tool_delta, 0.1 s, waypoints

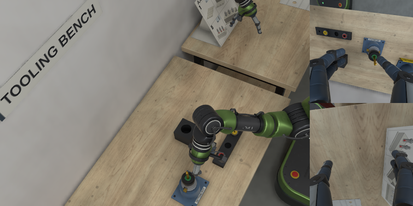R 279 1232 1227, 0 100 0, -84 0 54, 126, tips 0 -75 146, 12 74 147, -12 74 147. L 10 1092 455, 8 99 12, -50 14 -85, 70, tips 0 44 146, 12 -43 147, -12 -43 147. Base. Camera 1373, -13 83 54, 99 15 0

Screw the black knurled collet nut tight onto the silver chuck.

R500500500500500500500 L500500500500500500501t500500500i500500500m500500500 B500500500
